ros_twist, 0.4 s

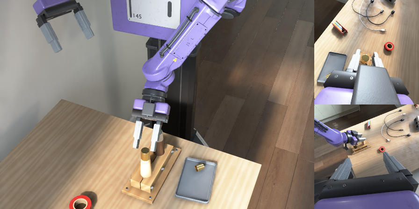R 533 -68 408, 31 57 -76, 93 -36 10, 94. L 611 155 164, 76 8 -64, 10 -99 0, 38. Camera 1251 436 952, -69 -26 -67, -35 94 -1

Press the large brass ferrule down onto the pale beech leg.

right_twist: {linear: {x: 0.000, y: 0.000, z: 0.000}, angular: {x: 0.00, y: 0.00, z: 0.00}}
right_gripper: {position: 0.094}
left_twist: {linear: {x: 0.000, y: 0.001, z: 0.000}, angular: {x: 0.00, y: 0.00, z: 0.00}}
left_gripper: {position: 0.038}
